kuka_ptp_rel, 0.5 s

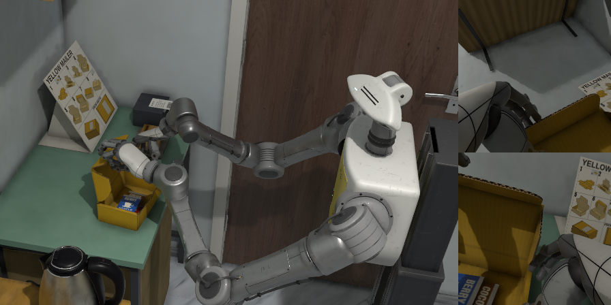R joints 35 24 -14 102 23 -90 54, 717 -232 80, 5 34 -94, 95 -31 -6, 45, tips 14 21 134, 27 84 135, 7 79 135, -11 45 66. L joints 47 11 -48 82 -38 -44 82, 777 -98 198, 77 -31 -56, -57 7 -82, 41, tips 14 -21 134, 26 -80 136, 6 -76 135, -11 -43 71. Torso joints 616. Base. Camera 273 1370 1347, 9 -81 -58, -98 -16 8

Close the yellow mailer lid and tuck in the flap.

R: GRIP(29.7)
L: PTP_REL {A1 1.46, A2 0.53, A3 -0.56, A4 2.19, A5 7.66, A6 -4.24, A7 -4.84}
L: GRIP(50.7)
L: SET_thumb({thumb_x -0.9, thumb_y 5.4, thumb_z 0.1})
L: SET_index({index_x 0.0, index_y -5.3, index_z 0.0})
L: SET_middle({middle_x -0.7, middle_y -6.3, middle_z 0.2})
